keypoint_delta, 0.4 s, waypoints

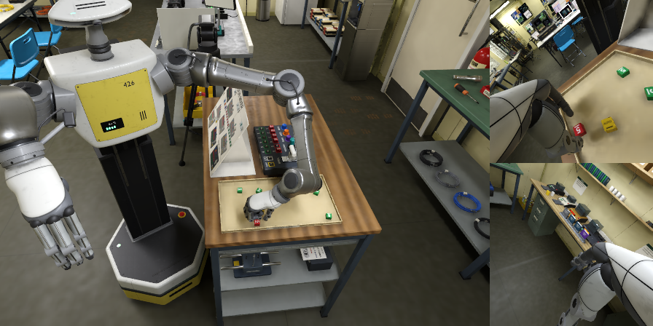R -300 476 312, 0 100 0, 57 0 -82, 104, tips 9 -10 133, 25 112 135, 7 113 135, -11 113 131. L 70 856 627, -1 100 1, 100 1 3, 24, tips 14 -22 134, 16 -79 135, 7 -47 80, -11 -43 71. Base. Camera 899, 2 69 73, 100 -3 0

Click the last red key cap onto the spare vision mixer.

R500500500 L500505502497499496506500497t500498500i500503500m500500500r500500500 B500500500
